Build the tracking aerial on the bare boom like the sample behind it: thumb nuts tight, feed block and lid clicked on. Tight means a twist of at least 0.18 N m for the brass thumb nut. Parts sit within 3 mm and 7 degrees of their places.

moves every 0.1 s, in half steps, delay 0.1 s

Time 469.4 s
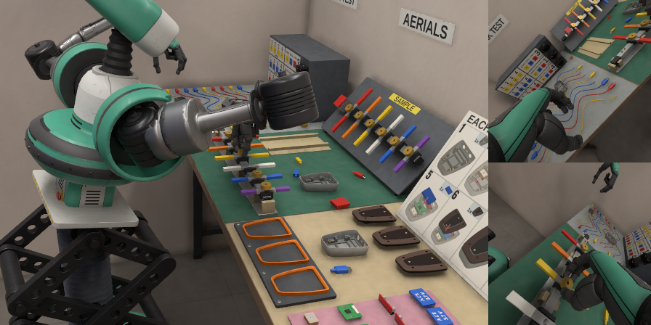C525 R504651591500600501465499593016t516533623i524564625m505563624r490542557l478542551e523579489 L439627696500600501400500494050t515486625i524421625m507420625r490460566l479461559e353610651

R500498500500560500500e446408531
R500500500500556500500e460438527
R499500502500556500500e487480517
R497500501500568500500e519526512
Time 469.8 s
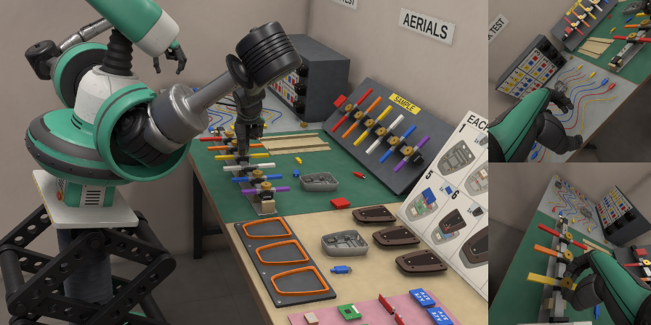C525 R503651591500600500509500600016t515533623i524563625m505564625r490542556l478542551e513561493 L439627696500600501400500494050t515486625i524421625m507420625r490460566l479461559e353610651

R499500502500586500500e533544525
R501500503500600500500
R501500503500612500500
R501500503500618500500
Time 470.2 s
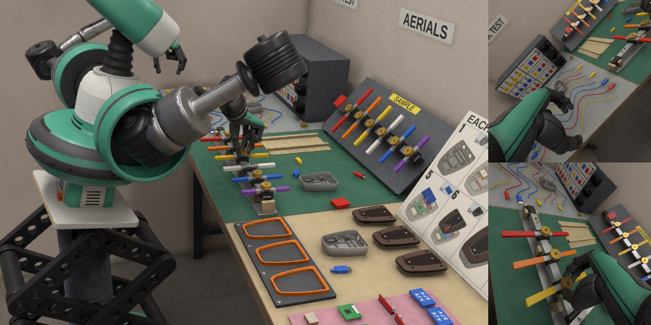C525 R503651591500600500563500578015t515533623i524563625m505564625r490542556l478542551e516566500 L439627696500600501400500494050t515486625i524421625m507420625r490460566l479461559e353610651

R501500503500620500500e467488614
R502500501500620500500
R502500501498620499500e465508596
R502500501498618499500
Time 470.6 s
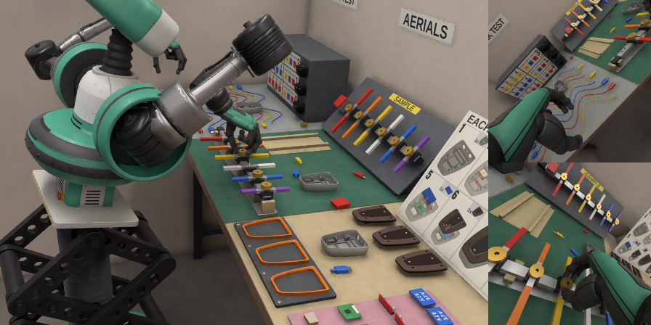C525 R503651591500600501600500502016t514533623i524563624m505564625r490542556l478542551e511564522 L439627696500600501400500494050t515486625i524421625m507420625r490460566l479461559e353610651

R502500501500620500500
R503500499499602502500e488526547
R501500498499556502500
R501500498499518502500
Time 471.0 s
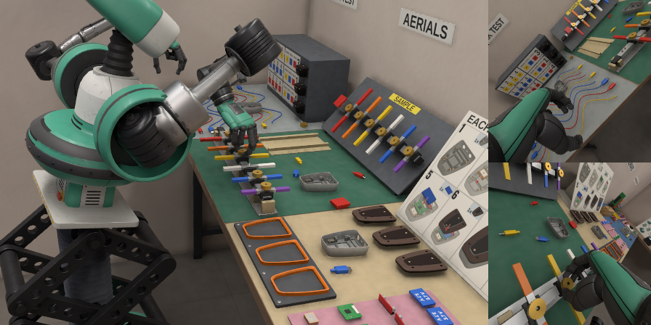C525 R503652592501600501570500428015t513532623i524562624m505564625r490542556l478542551e506569536 L439627696500600501400500494050t515486625i524421625m507420625r490460566l479461559e354610651

hold
Rt507528488r500501499
R499498497t505518494i498492497m500491497
R499498497500494500500t501503500i500499500m500498500r500499500
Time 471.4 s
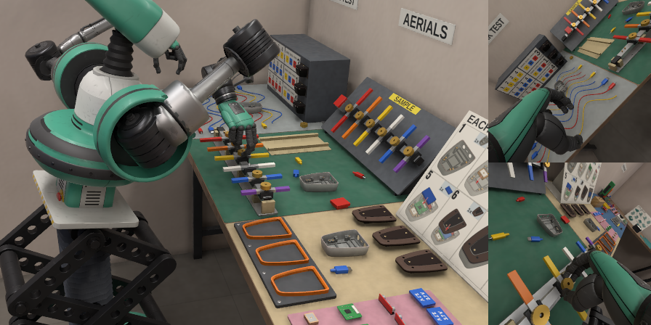C525 R503652592500600500564500423015t512532623i524562624m506564625r490543556l478542551e506569537 L439627696500600501400500494050t515486625i524421625m507420625r490460566l479461559e354610651

R499498497499480502500t499499500i500501500m500501500r500499500
R499496497501456503500t499499500i500501500m500501500
R499496497502430501500t499499499i500502499m500502499
R499498497500406500500t500499500i500502500m500502500e511472449
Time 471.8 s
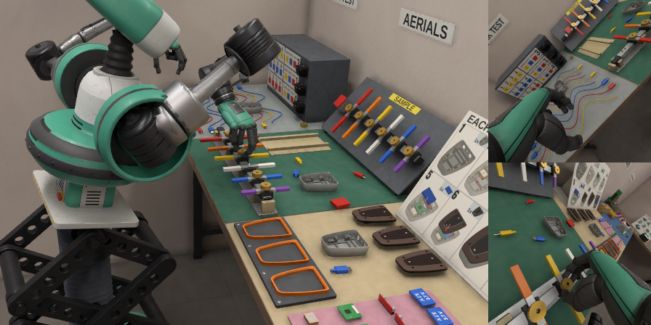C525 R503651592500600500576500434020t512529624i524564625m505565625r490542556l478542551e507568535 L439627696500600500400500494050t515486625i524421625m507420625r490460566l479461559e354610651

R499500497500392500500t501494500i500507501m500506500r500499502l500499502
R499500497500386500500t502493500i500505501m501505500r500499506l500499503
R499500497500384500500t502495500i500504500l501498505e533494403
R501498498500384500500i500502500l500499503
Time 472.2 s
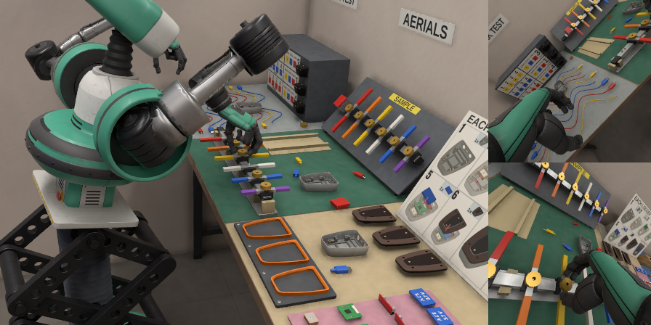C525 R503651591500600500600500504031t513524624i524569625m506570625r490541559l478541553e511564522 L439627696500600500400500494050t515486625i524421625m507420625r490460566l479461559e354610651

R501498498502386501500r500500502l500500503e529518389
R501502498501388503500t501500501r500500502l500500502
R501500498502394501500r500500502e519532406
R503498499502412501500r500500502l501500501e505514436
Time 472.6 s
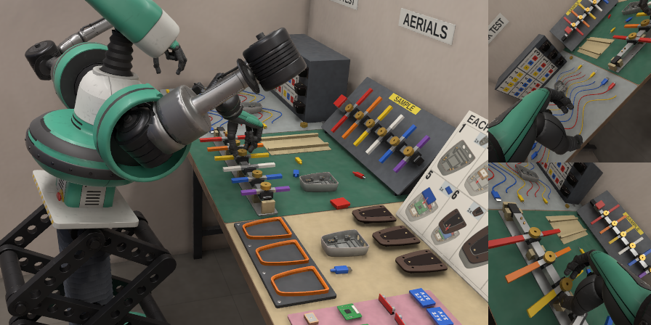C525 R503651591500600500563500577034t514522624i524571625m506571625r490541563l478540557e517567499 L439627696500600500400500494050t515486625i524421625m507420625r490460566l479461559e353610651

R503498499502426501500r500500502l501500501
R502498501502432501500
R502500501500432500500l500499501e526560476
R504500501500430500500e538592480
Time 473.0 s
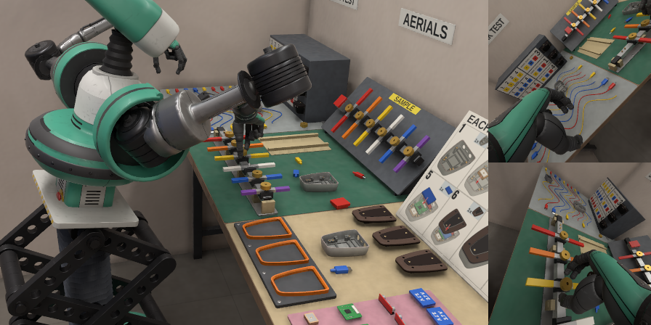C525 R503651591501600501510499600034t515522625i524571625m506571625r490541565l479540558e519571489 L439627696500600501400500494050t515486625i524421625m507420625r490460566l479461559e353610651

R504500500500430500500e539610487 Le498500499
R503500499500422500500e533616508
R503502499500406500500
R502502501500392500500
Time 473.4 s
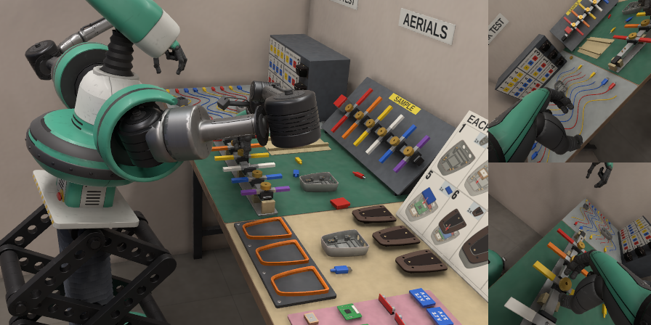C525 R504651591501600500459500591034t515522625i524571625m506571625r490541566l478539559e526592487 L439627696500600501400500494050t515486625i524421625m507420625r490460566l479461559e353610651

R499500502500386500500
R499500502500384500500e503526600
R499502502500382500500
R499502504500382500500e484498609
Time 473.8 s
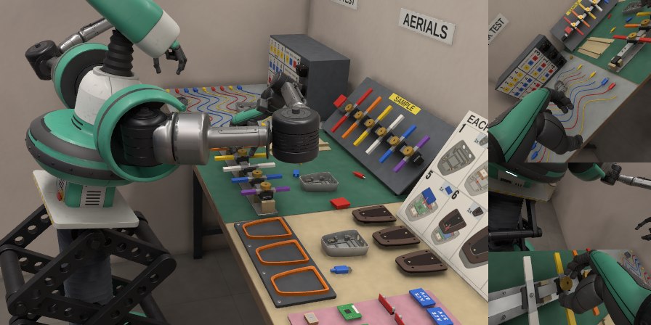C525 R504651591500600501406500533034t515522625i524571625m506571625r490541566l478539559e529603503 L439627696500600501400500494050t515486625i524421625m507420625r490460566l479461559e353610651

R499502504499384497500e476486607
R499500502499406497500
R500500500499450497500
R501500498499484497500
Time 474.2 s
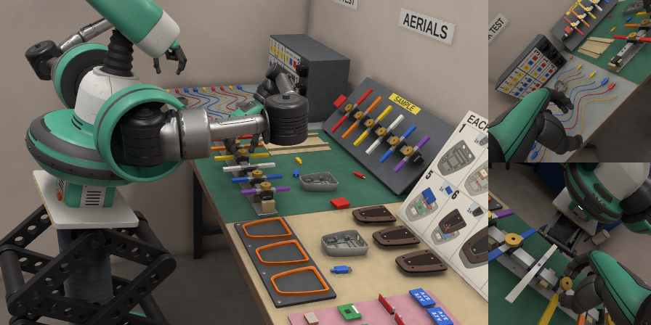C525 R503651591498600501410499456034t515522625i524571625m506571625r490541566l478539559e525603523 L439627696500600501400500494050t515486625i524421625m507420625r490460566l479461559e354610651

R501500498
R500500500
R500500500499502497500t500506500i500496501m500496501
R500500500499504497500t500511500i500490501m500490501
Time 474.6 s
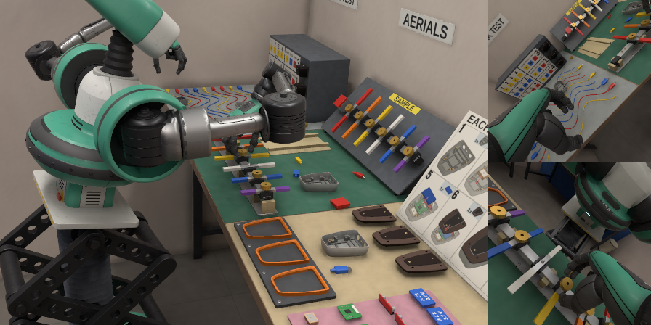C525 R504651591499600501414500449034t515522625i524571625m506571625r490541566l478539559e524603525 L439627696500600501400500494050t515486625i524421625m507420625r490460566l479461559e354610651

R500500500500508500500t500504499i500498500m500499500
R501500498500512500500t501514496i499493497m500493497r500500499l501500499
R501500498500520500500t503524491i498488495m499489494r500500497l501500497e505494482
R501498498500536500500t504533486i497484494m499484493
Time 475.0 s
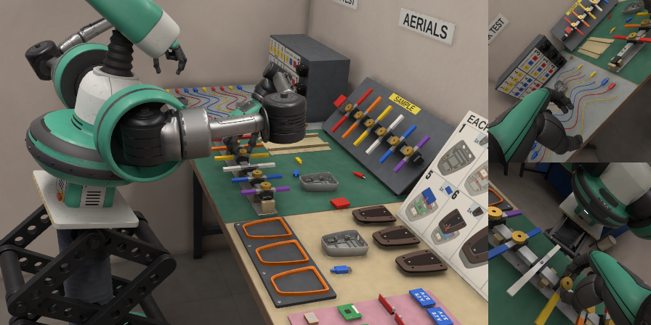C525 R504652591500600500411500454021t515530624i524565625m506566625r490541565l478539559e525603524 L439627696500600501400500494050t515486625i524421625m507420625r490460566l479461559e353610651

R501498498500560500500t505531487i498485495r500500497l501500497
R499498497502588501500r500500497l501501498e519498422
R499498497502608501500l501501498
R501498498500616500500t507530487r500500497l500500498e509486392
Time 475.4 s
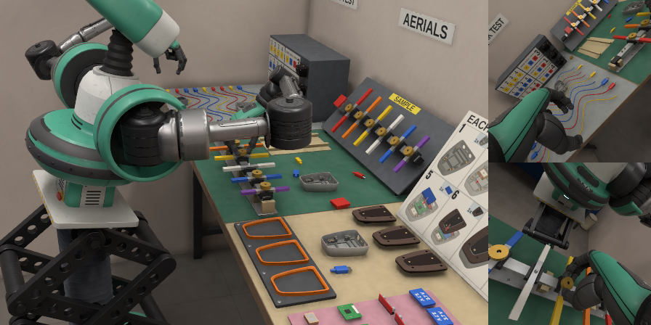C525 R504652591500600500400500495017t512532623i524563624m506565624r490541562l479540555e528602513 L439627696500600500400500494050t515486625i524421625m507420625r490460566l479461559e353610651

R500498500502602501500i497488496m499484493l500500498
R499498502502572501500
R501498503502548501500t508530487i497489496m499483493r500501498l500501498
R503498503500540500500e495480473
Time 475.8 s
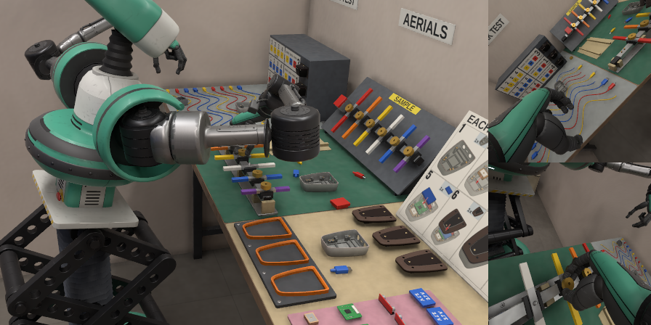C525 R503651590500600501421499561015t512533623i524561624m506566625r490540559l479540553e528600495 L439626696500600501400500494050t515486625i524421625m507420625r490460566l479461559e353610651

R499500502500500500500
Rt510530487r500501499l500501499
hold
R502500501
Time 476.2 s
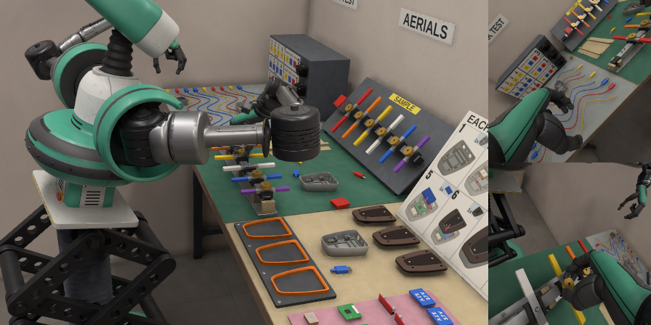C525 R503651590499600501426499567015t513533623i523561624m506565625r490541557l478541551e528599493 L439627696500600501400500494050t515486625i524421625m507420625r490460566l479461559e353610651

Rr499501499
hold
R501500503498504499500t508531486m499483493
R503498503499514497500
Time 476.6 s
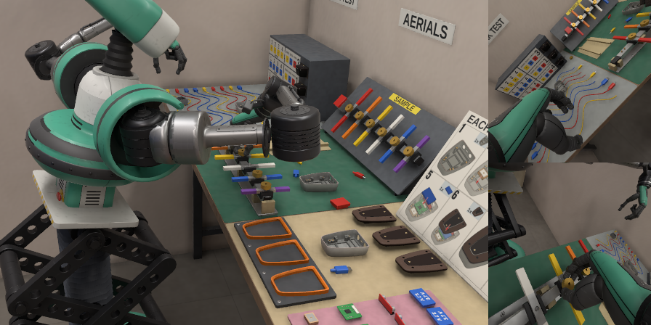C525 R503651591499600501425499567015t514533624i523561624m506565625r490543556l478542551e528599493 L439627696500600501400500494050t515486625i524421625m507420625r490460566l479461559e353610651

R503498503501522498500
R503498503501530498500
R503498503501534498500
R503498503500534500500
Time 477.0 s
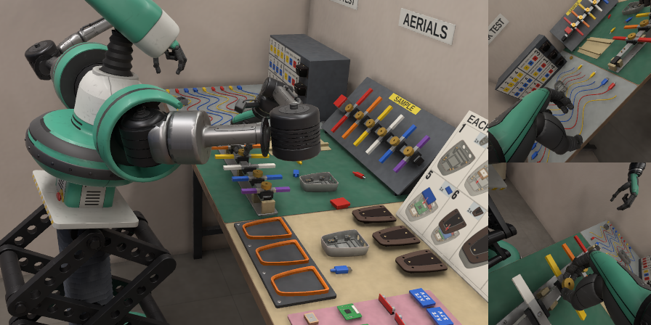C525 R503651591500600500438500578015t514533624i523561624m506565625r490543556l478542551e528597491 L439626696500600501400500494050t515486625i524421625m507420625r490460566l479461559e353610651

R504498501500528500500
R504498501501520498500
R503498503501516498500
R502500501499494502500
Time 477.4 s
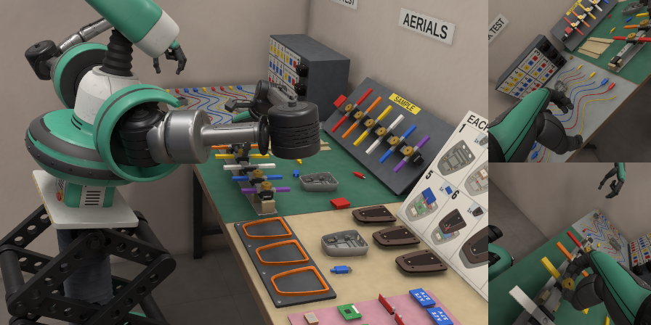C525 R503651591500600501452499588015t513533624i523560624m506566625r489543556l478542551e527595488 L439627696500600501400500494050t515486625i524421625m507420625r490460566l479461559e353610651

Rt509532485m499482492
R502500501500496500500
hold
hold
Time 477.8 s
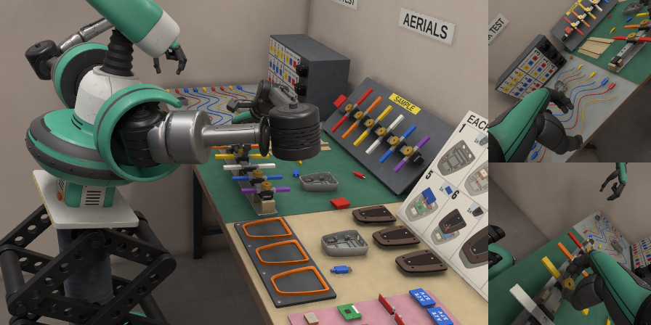C525 R503651591499600501448499586015t514533623i523561624m505566625r489543556l478542551e527596488 L439627696500600501400500494050t515486625i524421625m507420625r490460566l479461559e353610651

Rt504517494i499495498m500490496 L518500498t500495500i500505500m500505500
R502498501t500499500i500499500m500499500 L540498496
Ri500501500m500501500 L567496492502500501500t500495500i500505500m500505500
R502498501t501499500i500502500m500501500 L588492489504500500500t500496500i500505500m500505500
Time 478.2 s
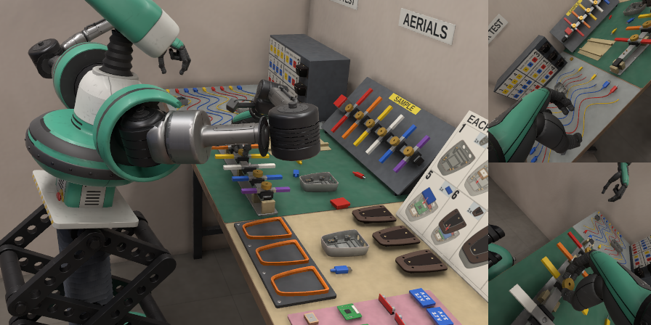C525 R503651591499600501448499586018t513531624i523561624m506567625r490543556l478542551e527596488 L445626695500600500400500494042t515482625i524425625m506425625r490460566l479461559e355609653

Rt501499500i500502500m500502500 L601488487506502500500t500496499i500502500m500502499
R500496500t500498500i500502500m500502500 L606486487506502500500t501485497i499507499m500507498r500500498l500499498
R501480496t501489500i500510501m500508500r500499502l500499503 L606486487506500500500t500497500i500501500m500502500r499500500l501500500
R504462489500502500500t501485501i500518501m500513500r500498506 L606486485507500498500t501489498i500506499m500506499r500500499l501500499
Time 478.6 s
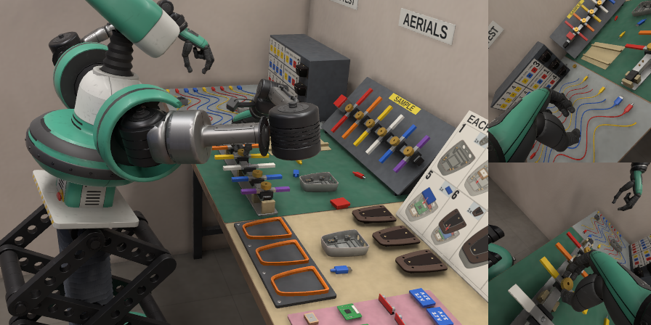C525 R503651591500600501449499586023t514529624i524565625m506569625r490543556l478542551e527596488 L466624693499600504400499495026t516472623i523431625m506431624r490460565l478461558e368605661

R517448466500508500500i500517500m500510500l501498506 L604486484507502498500t499506501i501498500m500498501r500500501l500500501
R529444440500518500500i500507500m501504500e478480428 L604486484507502498500r500500501l500500501
R539448421500526500500t500497500i500499500r500500502l500500503 L606488485507500498500i500496501
R544458412500528500500r500500502l500500502 L606490485509500499500e592476512
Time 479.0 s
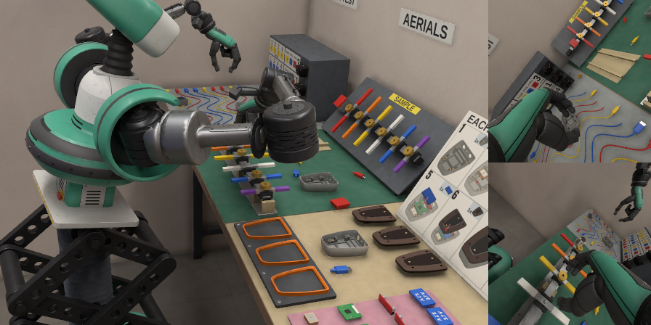C525 R508640582500600501457499590051t515515625i524582625m506580625r490541562l479539557e525593479 L489621690499600508400500496030t515475624i524430625m506430625r490460566l479461559e386602668

R546470406497530501500 L604494486508502501500e590476505
R547474405497530501500r500500502 L605496489507502498500
R547480405498530499500r500500502l501500501 L605504489507500498500
R549480405498530499500 L606504487507500498500
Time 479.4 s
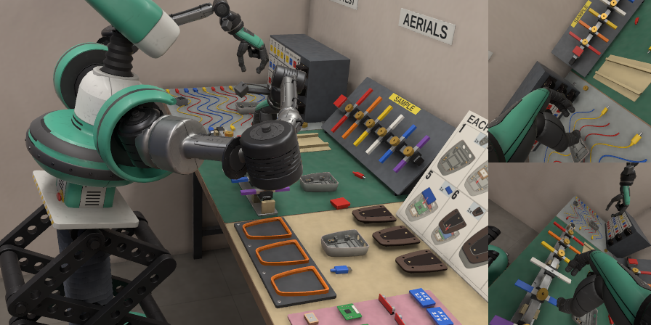C525 R518633562500600501478499597050t515514625i524579625m507580625r490541564l478539558e515595458 L512621687499599513400500497033t515477624i524429626m506429625r490460566l479461560e406597669

R548484403498530499500 L604512486507502498500
R548484403498532499500 L601522487509502499500
R550488403498532499500 L599536488509502499500e590498466
R550488403500530500500 L593546491507500498500
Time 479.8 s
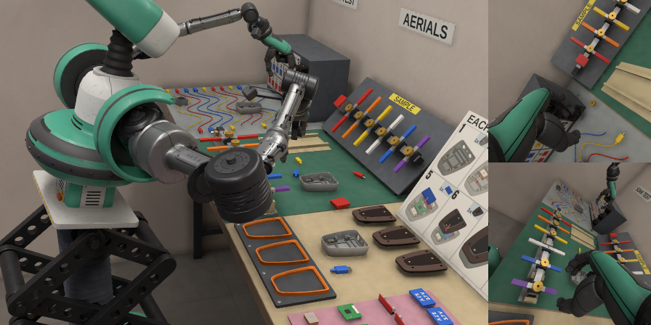C525 R528630541501600501501499600050t515514625i524579625m507580625r490541566l479540559e502602443 L534624684499598518400500498033t515477624i524429626m506429625r490460566l479461560e427596664

R550490403499530502500 L582562493507500498500
R548492403497530501500e449528472 L571576493507502498500
R549492405498530499500e453528478 L555588495507502498500
R549492405498530499500 L539594498507502498500
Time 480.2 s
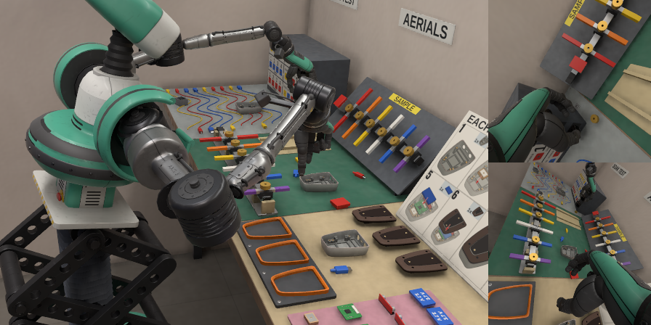C525 R539628520500600501523499597050t515514625i524579625m507580625r490541566l479540559e489608434 L551638682499598521400500499033t515477624i524429626m506429625r490460566l479461560e444599656

R550492403498530499500e465522486 L521584502507500498500e518530487
R548494403498532499500e471520491 L508572501
R548496403498532499500 L504552501
R547500405498530499500 L499538502
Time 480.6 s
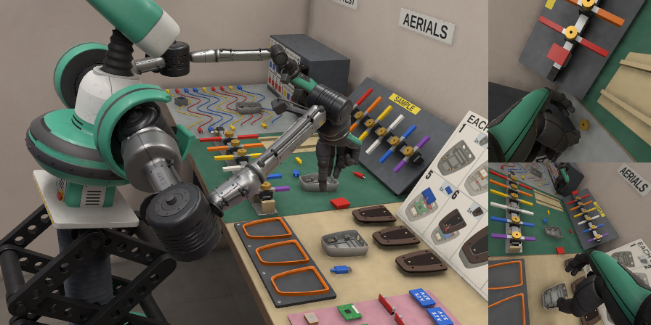C525 R549626500501600501545499589050t515514625i524579625m507580625r490541566l479540559e481613431 L555656682500597525400500499033t515477624i524429626m506429625r490460566l479461560e449606652

R543498416498524499500 L501518503
R536496428498518499500
R528498444498510499500
R519500460
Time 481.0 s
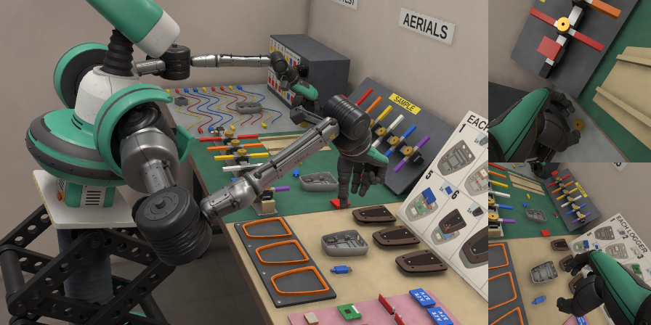C525 R558626482501600500559499581050t515514625i524579625m507580625r490541566l479540559e477614430 L556659682500597525400500499033t515477624i524429626m506429625r490460566l479461560e450608652

R510500478
hold
R500498500500502500500
hold
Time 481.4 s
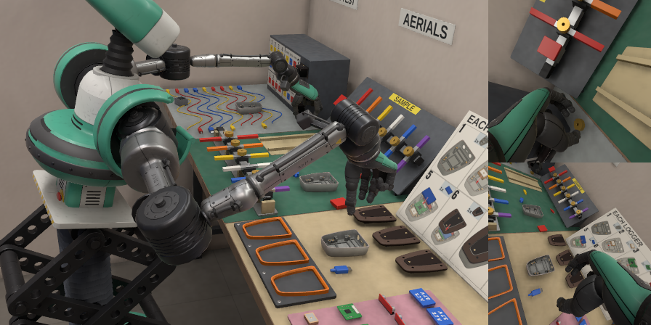C525 R560626478501600500559500581050t515514625i524579625m507580625r490541566l479540559e478614430 L556659682500597525400500499033t515477624i524429626m506429625r490460566l479461560e450608652

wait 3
L499502502
L499508504
L498518506
L499524508
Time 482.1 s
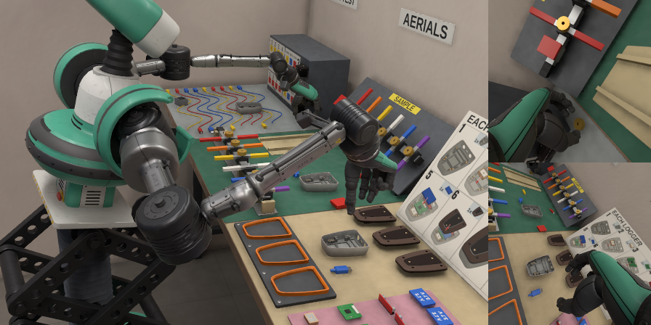C525 R560626478500600500560500580050t515514625i524579625m507580625r490541566l479540559e477614430 L555660682500597525400500499033t515477624i524429626m506429625r490460566l479461560e450609652

L500526506
L500522504500502500500
L499516504
L499508502
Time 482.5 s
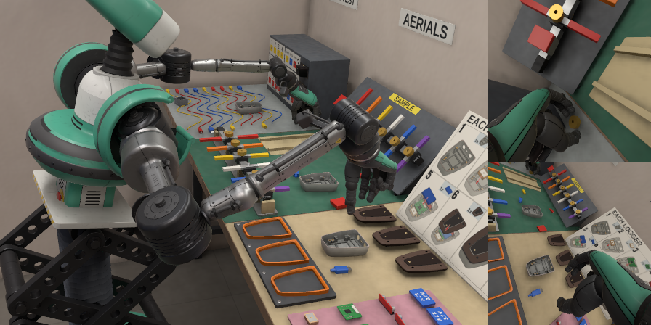C525 R560626478500600500560500580050t515514625i524579625m507580625r490541566l479540559e477614430 L555665684500597525400500499033t515477624i524429626m506429625r490460566l479461560e451611651

L500502500
hold
hold
Lt500495500i500505500m500505500
hold
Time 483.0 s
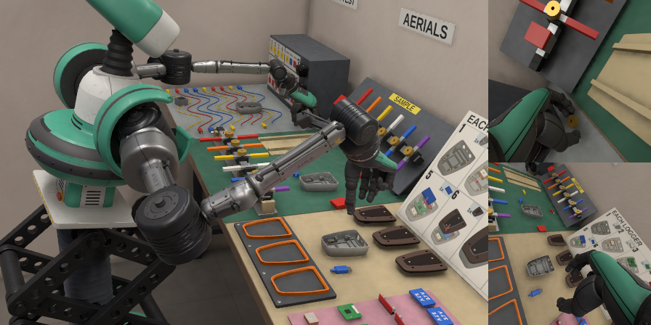C525 R560626478500600500560500580050t515514625i524579625m507580625r490541566l479540559e477614430 L555666684500597525400500499032t515477624i523429625m506429625r490460566l479461560e451612651

Li500506500m500505500
Lt500497500i500506500m500505500
Lt500497500i500506500m500505500
Lt500501500i500507499m499500500
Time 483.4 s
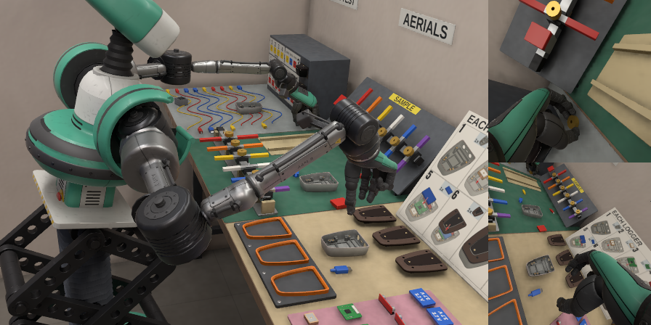C525 R560626478500600500560500580050t515514625i524579625m507580625r490541566l479540559e477614430 L555666684500597525400500500021t515472624i523435626m507435626r490460566l479461560e451612651

Li500507499m500499499
Lt500496499i500503499m500503499
Lt501486497i499504499m500507498r500500498l500500498
Lt502481495i499507497m500510497r500500497l501500497
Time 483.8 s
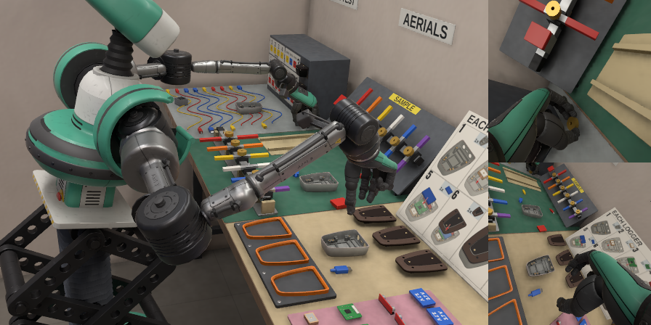C525 R560626478500600500560500580050t515514625i524579625m507580625r490541566l479540559e477614430 L555666684500597525400500499019t515472624i524440625m506437625r490460566l479461560e451612651

L500490500t502483495i499508497r500500497
L500472496t501488497i499507498m499508497r500500497l501499497
L493456478i499505498r500500497
L483450455r500500497l500500498
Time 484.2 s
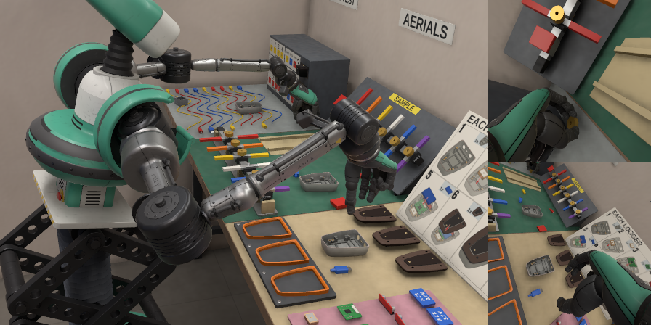C525 R560626479500600500560500580050t515514625i524579625m507580625r490541566l479540559e477614430 L555663683500597525400500499016t515470624i524441625m506437625r490460562l479460556e450611651

L472452434500498500500m500507497r500500497l500500498e455464534
Re502504501 L462460415t501485496i499506498m500508497l500500498
L457470404499498502500t501483495i498507498m500509496r500499497l500499498
L457478400499498502500t501481494i498508498m500510496l500499498
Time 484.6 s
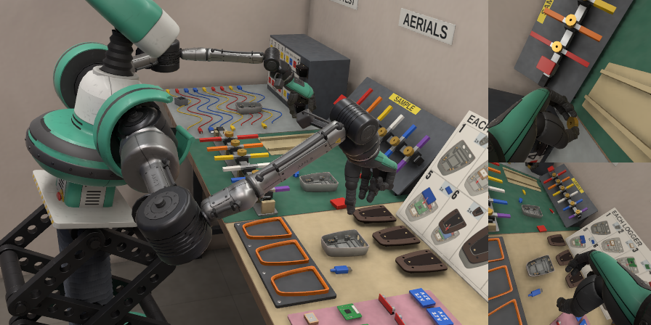C525 R560626478501600500560500580050t515514625i524579625m507580625r490541566l479540559e478614430 L549653668500597525400501499016t515470624i524441625m506437625r490460559l479460553e441604658

L458480398499496502500t501482494
L458482398i499508497r500499499l500499499e480478507
L456484397l500499499
L456486397500498500500
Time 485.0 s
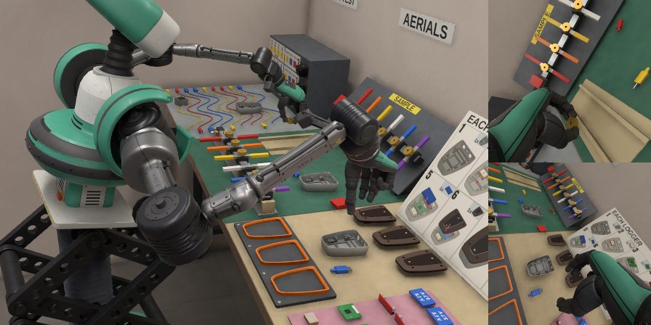C525 R560626478500600500560500580050t515514625i524579625m507580625r490541566l479540559e478614430 L540649647499597525400500497016t515470624i523441625m506437625r490459557l478459551e435601661

L456490396r499499499
L458490398497498501500
L458490398497498501500e520482486
L458492396499498502500
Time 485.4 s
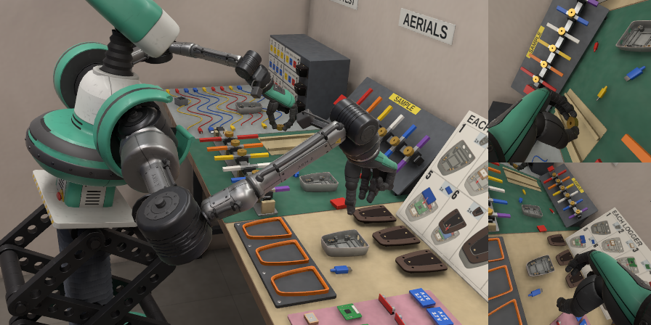C525 R560626478500600500560500580050t515514625i524579625m507580625r490541566l479540559e478614430 L530647625499597525400501495016t515470624i524441625m506437625r490458556l478458551e435598661

L456492397499498502500
L456494397499498502500
L458494398499496502500
L458496396e549482461
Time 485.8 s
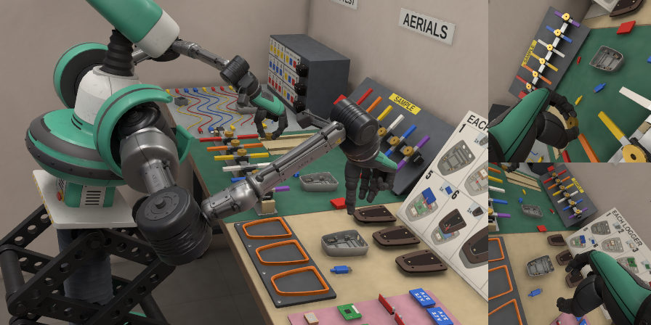C525 R560626478500600500560500580050t515514625i524579625m507580625r490541566l479540559e478614430 L521646603499597525400500493016t515470624i524441625m506437625r490458556l478458551e441595657

L458498398e552482453
L458498403500498500500e552484449
L463500413
L468502426
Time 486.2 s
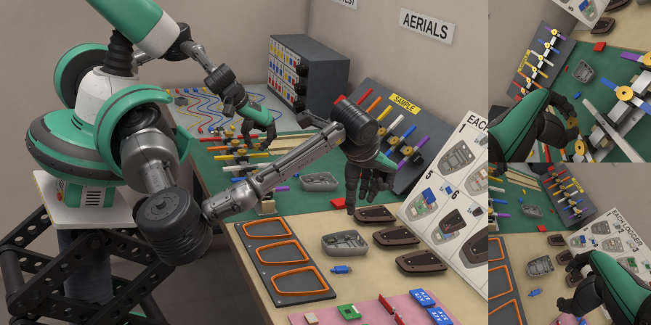C525 R560626478500600500560500580050t515514625i524579625m507580625r490541566l479540559e478614430 L512645582498597525400500492016t515470624i524441625m506437625r490458556l478458551e452592648

L477510448
L488514474t500484495i499506498r500499500
L496514494t500488497i499504499m499508497
hold
